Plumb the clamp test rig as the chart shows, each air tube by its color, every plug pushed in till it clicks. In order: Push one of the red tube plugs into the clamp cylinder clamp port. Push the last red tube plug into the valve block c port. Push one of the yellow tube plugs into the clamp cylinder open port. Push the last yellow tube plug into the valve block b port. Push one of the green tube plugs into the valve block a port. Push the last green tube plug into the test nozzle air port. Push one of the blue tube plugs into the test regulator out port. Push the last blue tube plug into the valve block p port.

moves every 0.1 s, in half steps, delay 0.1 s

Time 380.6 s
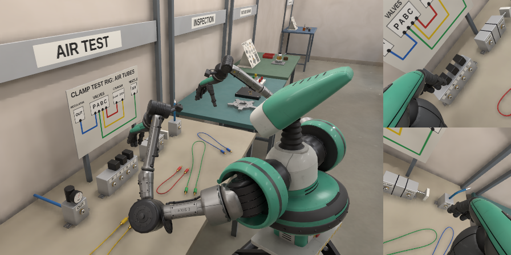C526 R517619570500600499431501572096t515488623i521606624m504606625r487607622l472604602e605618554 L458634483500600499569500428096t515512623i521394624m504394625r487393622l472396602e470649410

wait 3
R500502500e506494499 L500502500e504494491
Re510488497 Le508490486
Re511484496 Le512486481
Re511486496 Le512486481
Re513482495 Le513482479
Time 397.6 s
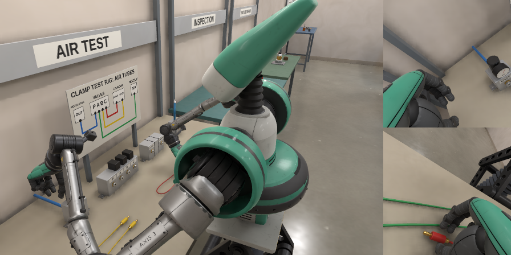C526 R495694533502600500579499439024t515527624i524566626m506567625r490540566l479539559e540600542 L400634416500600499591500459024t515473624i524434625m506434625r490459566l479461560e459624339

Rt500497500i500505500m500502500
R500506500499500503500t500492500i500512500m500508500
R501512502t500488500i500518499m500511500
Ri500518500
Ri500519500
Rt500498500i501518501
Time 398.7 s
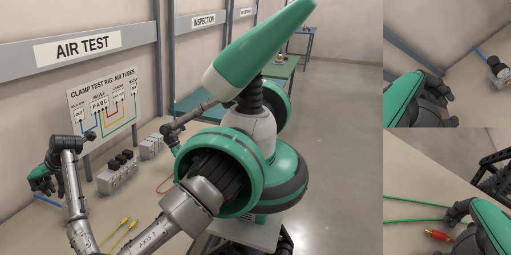C526 R495694533501600500579499439049t515515624i523579625m506578625r490540566l479539559e540600542 L400634416500600499591500459024t515473624i524434625m506434625r490459566l479461560e459624339

hold
R505510498i501511501
hold
Ri501510501
Ri501510501
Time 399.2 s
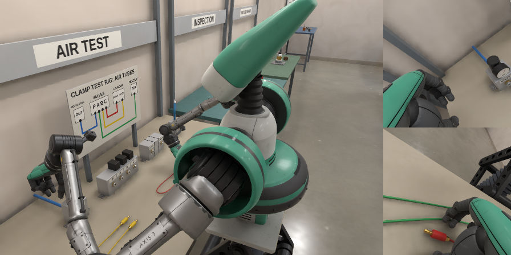C526 R495694533501600500579499439049t515515624i524580625m506578625r490540566l479539559e540600542 L400634416500600499591500459024t515473624i524434625m506434625r490459566l479461560e459624339

hold
Ri501510500
Ri501509500
hold
R507510501
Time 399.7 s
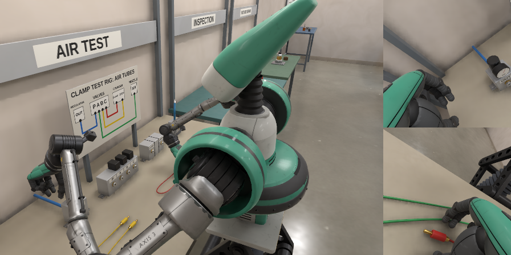C526 R495694533501600500579499439049t515515624i524579626m506578625r490540566l479539559e540600542 L400634416500600499591500459024t515473624i524434625m506434625r490459566l479461560e459624339

hold
R505512502
Ri501509500
Ri501508500
hold
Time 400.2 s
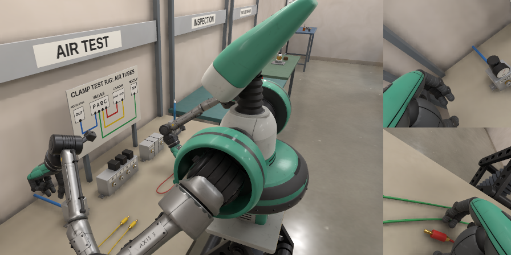C526 R495694533501600499579499439049t515515624i524580625m506578625r490540566l479539559e540600542 L400634416500600499591500459024t515473624i524434625m506434625r490459566l479461560e459624339

hold
R507510501t500503500i501501501m500497500
Rt500505500i500496500m500496500
Rt500505500i500496500m500496500
R503510503502500504500t500505500i500496500m500496500
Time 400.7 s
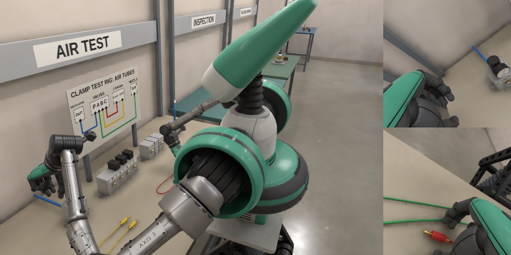C526 R495694533501600499579498439042t515519624i523577625m506574625r490540566l479539559e540600542 L400634416500600499591500459024t515473624i524434625m506434625r490459566l479461560e459624339

Rt500504500i500496501m500496501
Rt500504500m500496501
Rt500504500i501496500m500495500
Rt500504500i501495500m500494500
Rt500504500i500499500m500494500
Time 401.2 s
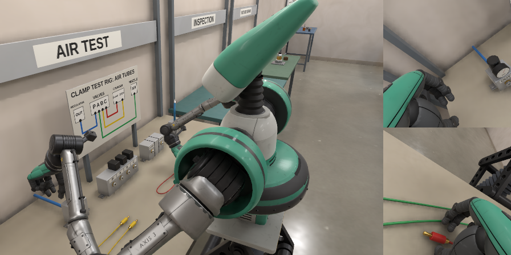C526 R496694533501600499579499439032t515525625i524576625m506568625r490540566l479539559e540600542 L401634415500600499591500459024t515473624i524434625m506434625r490459566l479461560e459624339

Rt500504500i500499500m500495500
Rt500504500i500499500m500494500
Rt500504500i501500500m500494500
Rt500504500m500494500
Rt500504500m500494499
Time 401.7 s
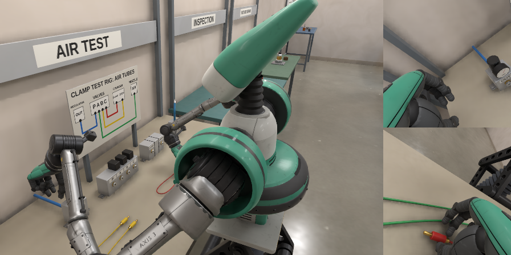C526 R495694533501600499579499439023t515530625i523577625m506560626r490540566l479539559e540600542 L400634416500600499591500459024t515473624i524434625m506434625r490459566l479461560e459624339

Rt499504500i500500501m500494500
Rt499504500m500495500
Rt499500500m500495500
Rm500494499
Rm500493499
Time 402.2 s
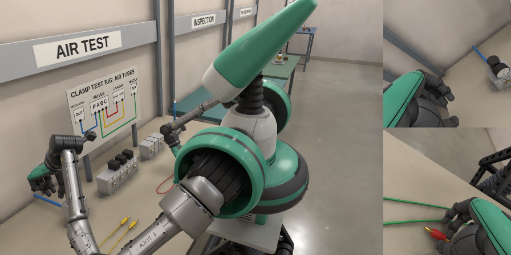C526 R495694533501600499579499439018t515532625i523577626m506553626r490540566l479539559e540600542 L401634416500600499591500459024t515473624i524434625m506434625r490459566l479461560e459624339

Rt500503499i500499500m500498499
Rt501509498i500496500m500497498r500500499l500500499
Rt501514496i500494499m500496496r500500497l500500497
R502508504t501516495i500493499m499493496
R501498506i500493499r500500497
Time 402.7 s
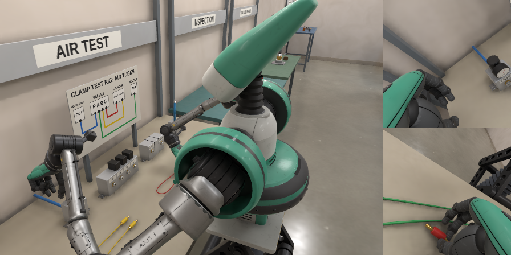C526 R496694533501600499579499439011t516537624i523575625m507552625r490540564l479539557e540600542 L401634416500600499591500459024t515473624i524434625m506434625r490459566l479461560e459624339

R497480508501498502500t500510497r500500497l501501498
R493456510501484502500r500500497l501501498
R491440510501466502500t499502500i500501501m500496498r500500497l501501498
R490444511501448502500m500496498r500500497l500500498
R489458514502434499500t499501500i500501500m500497499l500500498
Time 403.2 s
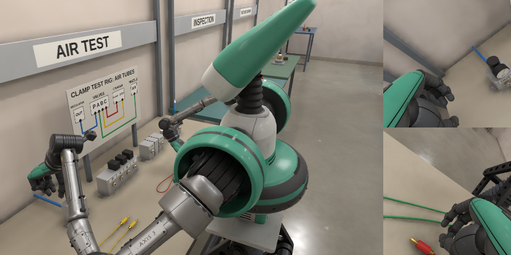C526 R494684536499600500591501458002t516542622i523571625m506548624r491540560l479540554e541596543 L400634416500600499591500459024t515473624i524434625m506434625r490459566l479461560e459624339

R485474515501430497500t499496502i501498500m501500501r500500506l500499506
R488488512501456497500t499499502i501495500m501502501l500499506
R495496504500484500500i500497501
Rt499503500i500496500
R503500501500500500500i500495500
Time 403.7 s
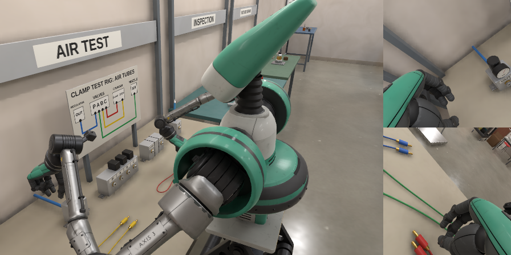C526 R492681538500600500599500489002t516542624i524567626m507550625r491540566l479539559e539594542 L400634416500600499591500459024t515473624i524434625m506434625r490459566l479461560e459624339

Rt499502500i500494500
R500500500i500495500
Rt499496500i500493500m500505500
R499500498500504500500t499489500i500500499m500511500
R498502496500512500500t499485500i500506500m500514500
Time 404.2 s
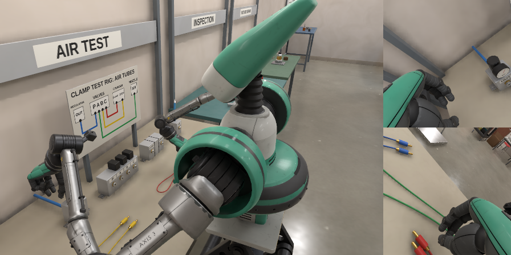C526 R492681538500600500599500488002t516540624i524558626m507555625r491540566l479539559e539594542 L400634416500600499591500459024t515473624i524434625m506434625r490459566l479461560e459624339

R494504492500524500500m500511500
R491504491500536500500
R491504489500548500500
R489506485500556500500
R483510481500550500500
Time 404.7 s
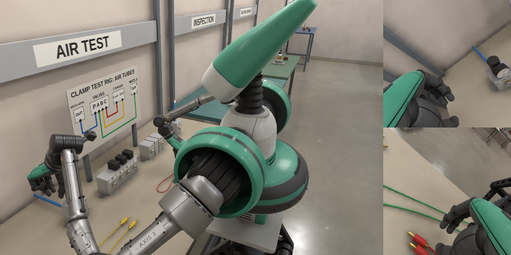C526 R490682535501600500589500455023t515528624i524566626m507566625r491540566l479539559e538596542 L400634416500600499591500459024t515473624i524434625m506434625r490459566l479461560e459624339

R477512473498536501500
R476512471498518501500
R480510476501506502500
R490506487
hold
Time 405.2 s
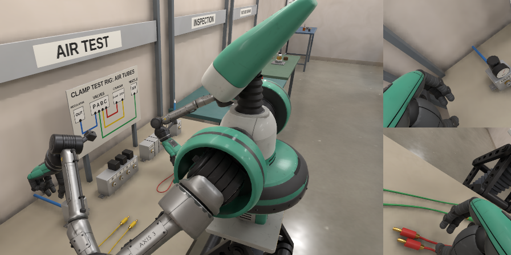C526 R485685529500600500580500441024t515528624i524566626m507566625r491540566l479539559e535599540 L400634416500600499591500459024t515473624i524434625m506434625r490459566l479461560e459624339

R500500500
hold
hold
R507504516
R515510539
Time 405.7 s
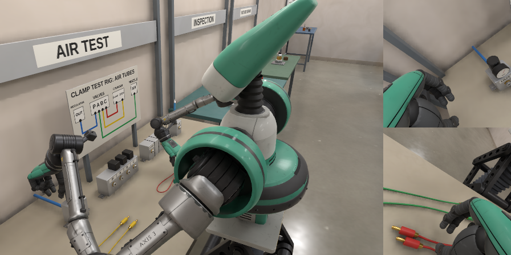C526 R485685530500600500581500441024t515528624i524566626m507566625r491540566l479539559e535599540 L400634416500600499591500459024t515473624i524434625m506434625r490459566l479461560e459624339

R522516554
R522516554
R516510537
hold
hold
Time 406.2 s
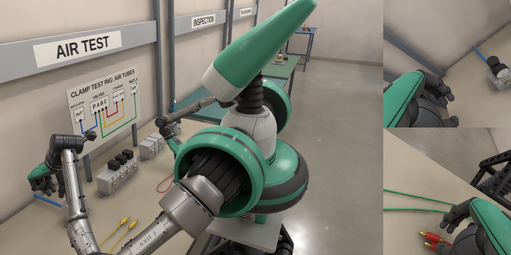C526 R489688541500600500581500441024t515528624i524566626m507566625r491540566l479539559e537600541 L400634416500600499591500459024t515473624i524434625m506434625r490459566l479461560e459624339

hold
R508500507t500499500i500501500m500501500
R516500517t500496500i500504500m500504500
R527500527
R534500533
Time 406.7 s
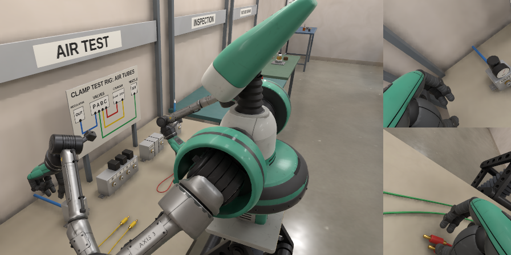C526 R491688543500600500581500441028t515526624i524568626m507568625r491540566l479539559e539600541 L400634416500600499591500459024t515473624i524434625m506434625r490459566l479461560e459624339

R532502532
R523504522t500499500
R512514512
R503524503
R498526496
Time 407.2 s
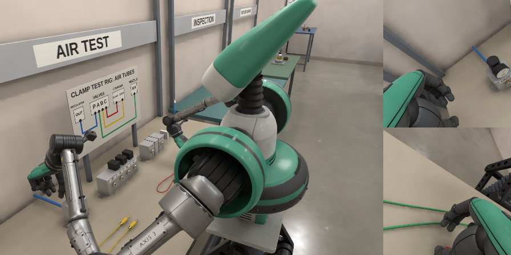C526 R497691549500600500581500441032t515523624i524570626m507570625r491540566l479539559e543600542 L400634416500600499591500459024t515473624i524434625m506434625r490459566l479461560e459624339

R498522495
R493512485500502500500e488500497
R489504474
R484498463500500500500
R481498458
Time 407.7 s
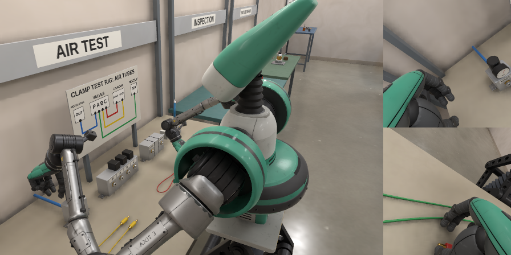C526 R496694545500600500580500440032t515523624i524570626m507570625r491540566l479539559e540601542 L400634416500600499591500459024t515473624i524434625m506434625r490459566l479461560e459624339

R480500461
R479500468
R478500481
R480496494
R493488503
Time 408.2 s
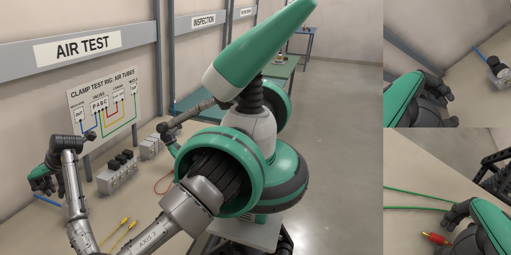C526 R490694537500600500580500440032t515523625i524570626m507570625r491540566l479539559e536602540 L400634416500600499591500459024t515473624i524434625m506434625r490459566l479461560e459624339

R505480506
R501474508
R491472509
R490480507
hold
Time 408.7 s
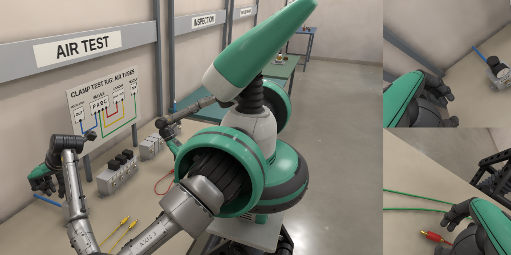C526 R489688539500600500580500440032t515523625i524570626m507570625r491540566l479539559e537599541 L401634416500600499591500459024t515473624i524434625m506434625r490459566l479461560e459624339

hold
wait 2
R500498500
Rt500502500i500498500m500499500
R499500498t500506499i499496499m500497499r500500499l500500499
R498500496t500503500i500497500m500497500r499500500l500500501
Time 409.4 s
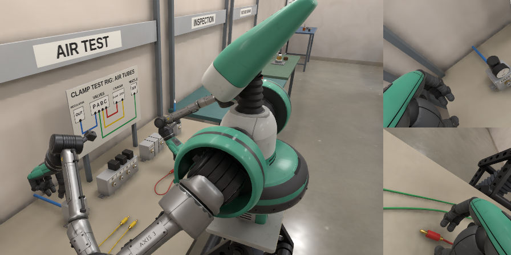C526 R489688539500600500580500440029t515525624i524568626m507569625r491540566l479539559e537599541 L400634416500600499591500459024t515473624i524434625m506434625r490459566l479461560e459624339

Rt500503499l500499500
Rt500506498i500497499m500497499r500500499l500500499
Rt500501500i500499500m500499500r500500501l501500500
Rt500504499i500497499m500497499r500500499l500500499
R503502501t500497501i500501500m500500501r500500501l500500501
R508506499500504500500i500501500m500501500
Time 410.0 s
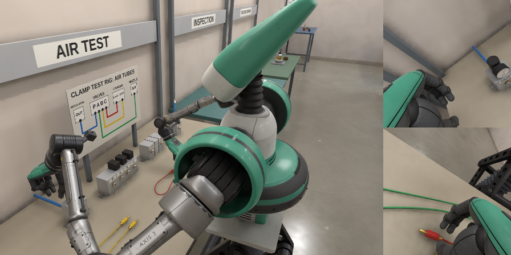C526 R488688539500600500580500440021t515530623i524565625m507566625r490540566l479539559e536600541 L400634416500600499591500459024t515473624i524434625m506434625r490459566l479461560e459624339

R512512497
R510518498500504500500
R506522499
R504524500
R502520499
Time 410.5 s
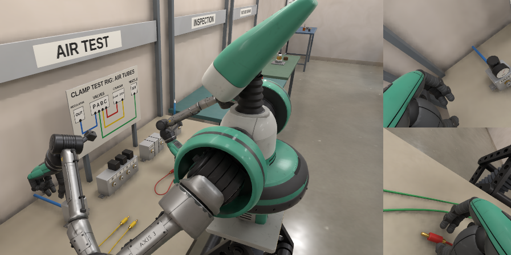C526 R490692538500600500579500438024t515528624i524566625m507566625r490540566l478539560e537602540 L400634416500600499591500459024t515473624i524434625m506434625r490459566l479461560e459624339

R500514500
R500508500
R500506500
hold
hold
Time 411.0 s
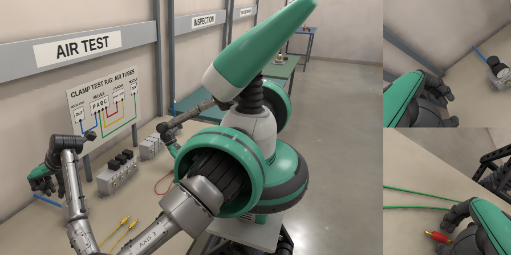C526 R490695538500600500579500438024t515528624i524566625m507566625r490540566l478539560e536602540 L401634416500600499591500459024t515473624i524434625m506434625r490459566l479461560e459624339

Rt499499501
Rt500502500m500499500
Rt500506499i499498500m500497500r500501498l501500498
Rt500511497i499495499m499495498r500500497
Rt501512497i499494499m499495498l501500497
R500498500i500494499m500496499r500500497l501500497
R497486503i500496499r500500497
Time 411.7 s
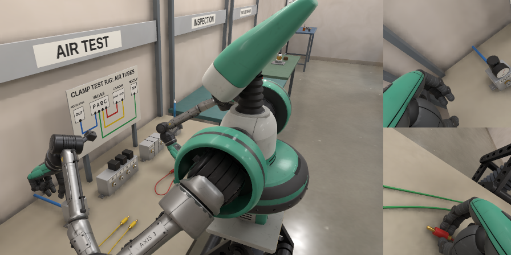C526 R491695538500600500579500438010t516538622i523562624m506562623r490540563l479539557e536603540 L401634416500600499591500459024t515473624i524434625m506434625r490459566l479461560e459624339

R496466506500492500500t500504499i500496499m500497499r500500497l500500498
R496448506500478500500t500501500i500498500m500498500r500500497l500500498
R494444507500460500500t500502500l500500498
R493454510500440500500t500503500i499498500r500501497l500501498
R492468512500428500500t500504499i499497499m500498499l500501498e484474498
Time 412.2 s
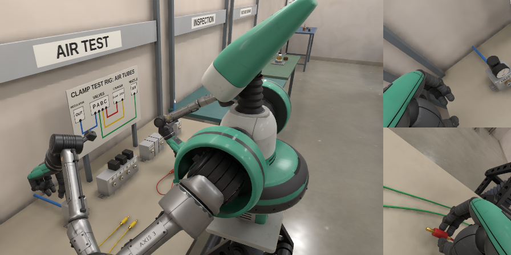C526 R489684540500600500592500462009t516537623i524561625m506561624r490540559l479540553e537597541 L400634416500600499591500459024t515473624i524434625m506434625r490459566l479461560e459624339

R490478513500424500500t500506498i499496499m500497499
R489484514502426499500t501507498i500495499m500496499r499501498l500501499
R488490516501426497500t501508498m500496499l500501499
R485492520502424499500
R484496523502424499500i499494499m500496499r500502499l500501499
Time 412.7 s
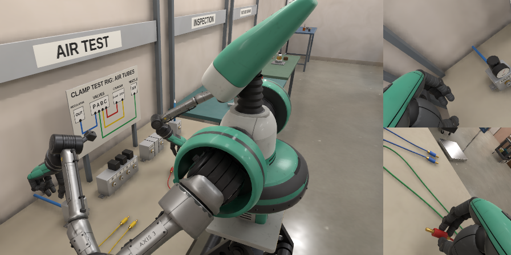C526 R486680544500600500596500529007t516538623i524561625m506560624r490541556l478541551e535593541 L400634416500600499591500459024t515473624i524434625m506434625r490459566l479461560e459624339

R480500524500426500500t501508497i499494498m500495498
R477506526500426500500
R467512530501434502500t501509497i499494498
R455520531503452501500
R451522528502474499500
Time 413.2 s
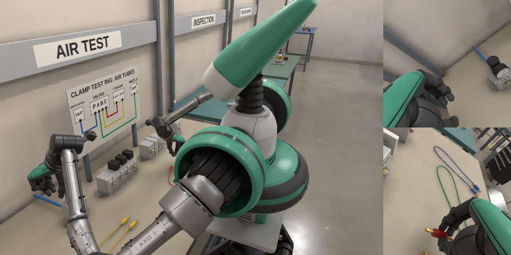C526 R479682552500600500563500577007t516538623i524560625m507559624r490543556l478542551e535591541 L401634416500600499591500459024t515473624i524434625m506434625r490459566l479461560e459624339

R461520520500490500500
R474512511
hold
Rt500505499i499496499m499497500
hold
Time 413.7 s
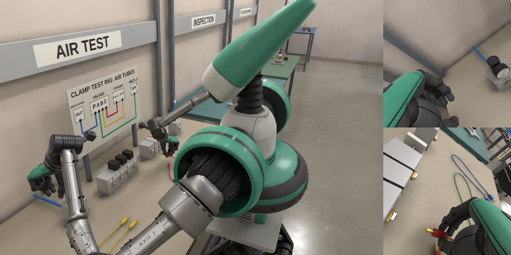C526 R473685555500600500560500580007t516538623i524560625m506559624r490543556l478542551e530593539 L400634416500600499591500459024t515473624i524434625m506434625r490459566l479461560e459624339

hold
Rt500506498i499495499
hold
hold
R490500507t501507498m500496498
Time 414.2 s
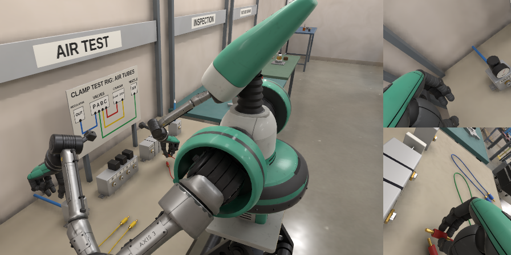C526 R473685555500600500560500580007t515537624i524560626m506558625r490543556l478542551e530593539 L400634416500600499591500459024t515473624i524434625m506434625r490459566l479461560e459624339

R477500512499500498500
R465500516498498496500
R459498516
R461498515
R467500515500500500500
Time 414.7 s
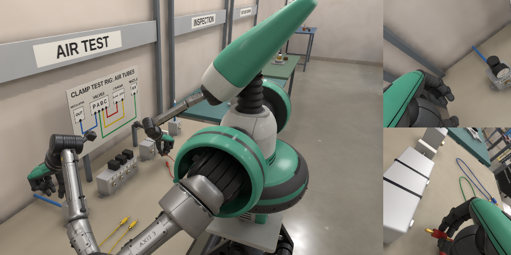C526 R465685559502600499559500581007t515537624i524560626m506558625r490543556l478542551e523595535 L400634416500600499591500459024t515473624i524434625m506434625r490459566l479461560e459624339

R476500511
R482500508
R487500506
R491498504
hold
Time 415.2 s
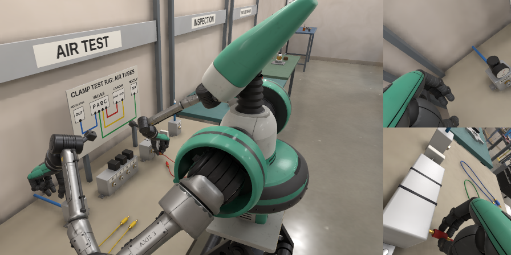C526 R461685561503600499559500580007t515537624i523560626m506558625r490543556l478542551e519597533 L401634416500600499591500459024t515473624i524434625m506434625r490459566l479461560e459624339

R495498502t501509497i499494498m500496498
Rt502510497m500495498
Rt502511497i499493498
hold
hold
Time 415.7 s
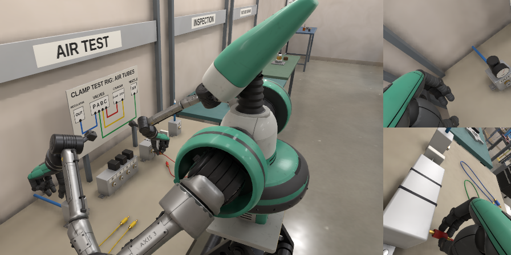C526 R461685561502600499559500580006t514538624i524559626m506558625r490543556l478542551e519597532 L401634416500600499591500459024t515473624i524434625m506434625r490459566l479461560e459624339

R502498499m500494498
R505498498
R505498498
Rt501508497i499494498m500496498
R499498503
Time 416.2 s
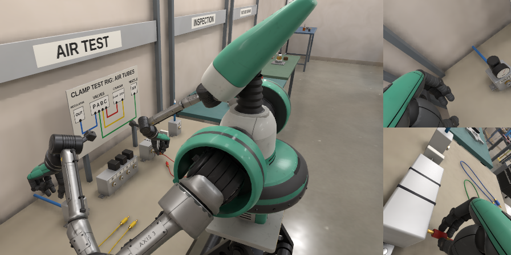C526 R461685560502600499559500581006t515537624i524559626m506557625r490543556l478542551e520596533 L400634416500600499591500459024t515473624i524434625m506434625r490459566l479461560e459624339

R495498504
R493500503t501508498
R494500501
R496500502
hold
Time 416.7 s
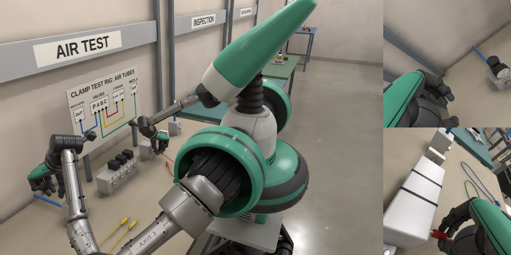C526 R460685561502600499559500581007t515537624i524559625m506557625r490543556l478542551e519597533 L400634416500600499591500459024t515473624i524434625m506434625r490459566l479461560e459624339

hold
Rt501510497i499494498m500495498
Rt501509497i499495498m500496498
R495500502
R491500504
R485498505t502510497i499494498m500495498
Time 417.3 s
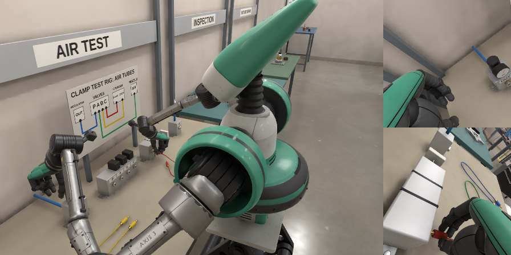C526 R460685561502600499559500581007t514537624i524559625m506558625r490543556l478542551e518597532 L401634416500600499591500459024t515473624i524434625m506434625r490459566l479461560e459624339

R480498505t502511496i499493498m500494497
R476498504t503512496m500493497
R476498504
R472498506
R469498505
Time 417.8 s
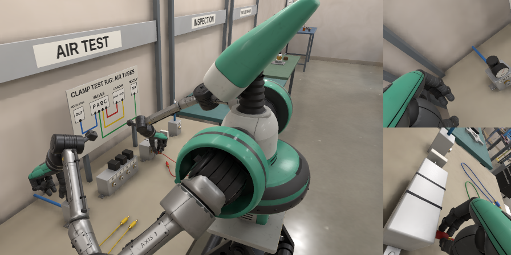C526 R458685562503600499560499580006t512539623i524559626m505560625r490543556l478542551e515598529 L401634416500600499591500459024t515473624i524434625m506434625r490459566l479461560e459624339

R473498503
hold
R489500500
R498502501
R504502500
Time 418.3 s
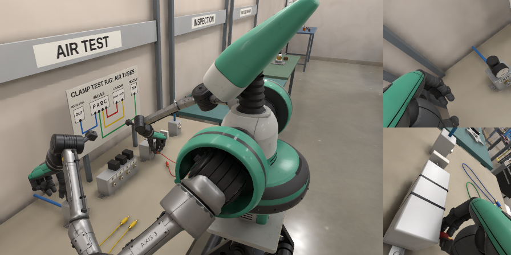C526 R457685562503600499560499580006t513539623i524559626m505560626r490543556l478542551e515598530 L401634416500600499591500459024t515473624i524434625m506434625r490459566l479461560e459624339

R506502499
R506502499
hold
hold
hold
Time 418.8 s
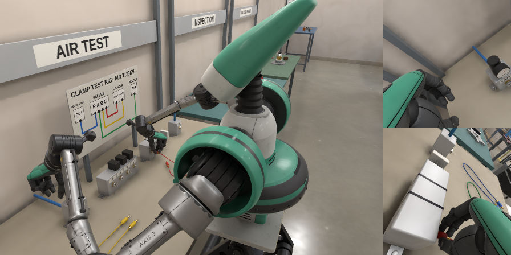C526 R457685562502600499559500581006t515538624i524559626m506558625r490543556l478542551e516597531 L400634416500600499591500459024t515473624i524434625m506434625r490459566l479461560e459624339

Rt501509497i499494498m500495498r500500501l500500501
Rt500501499i499499499m500501499r500500503l501498502
Rt500493500i500505500m500507500r500498507l501497504
Rt500490500i500507500m500509500r500498508l501498508
Rt500490501i500508500
Ri500504500r500498503l500500504
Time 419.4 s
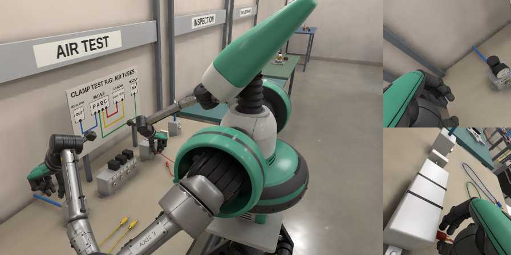C526 R458685562502600499559500581021t515529624i524565625m506566625r490541564l479539558e517598531 L400634416500600499591500459024t515473624i524434625m506434625r490459566l479461560e459624339

Rt500498500r500500502
Rr500500501
R502494499
R507484497e506482508
R522466490
R541448479500502500500
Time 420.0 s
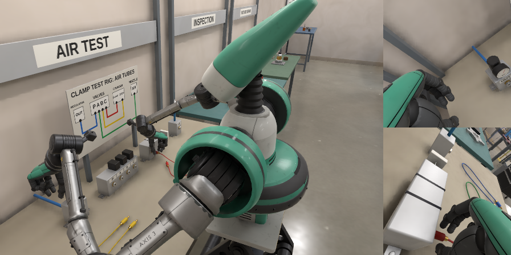C526 R458684562502600499559500581025t515527624i524567625m506567625r490540566l478539559e517596532 L400634416500600499591500459024t515473624i524434625m506434625r490459566l479461560e459624339

R553446472500518500500
R555462467500544500500
R546482462500564500500
R533500457500572500500
R521512453500572500500
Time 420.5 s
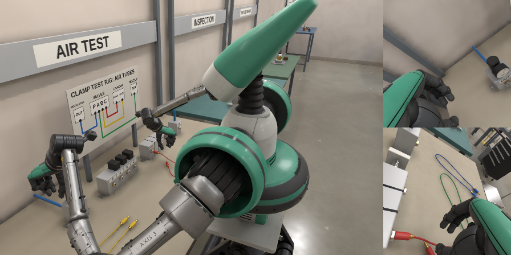C526 R471674553501600500582500557025t515527624i524567625m506567625r490540566l478539559e526591537 L401634416500600499591500459024t515473624i524434625m506434625r490459566l479461560e459624339

R514520448500572500500
R512530444500564500500
R511542442500550500500
R508542450500534500500
R506534464
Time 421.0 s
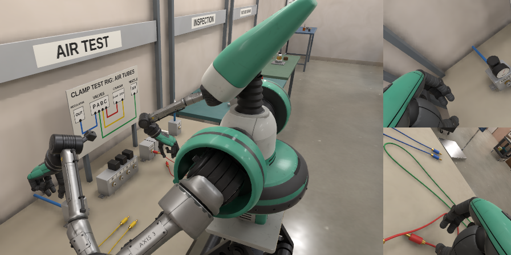C526 R474681540500600501600500507025t515527624i524567625m506567625r490540566l478539559e523598535 L400634416500600499591500459024t515473624i524434625m506434625r490459566l479461560e459624339

R503520481498504501500
R501508493
hold
hold
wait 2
R495506522
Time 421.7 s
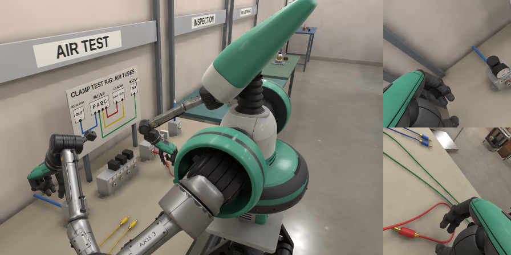C526 R475685536500600500600500503025t515527624i524567625m506567625r490540566l478539559e522599535 L400634416500600499591500459024t515473624i524434625m506434625r490459566l479461560e459624339

R492512545
R488516556
R488514551
R492508532
hold
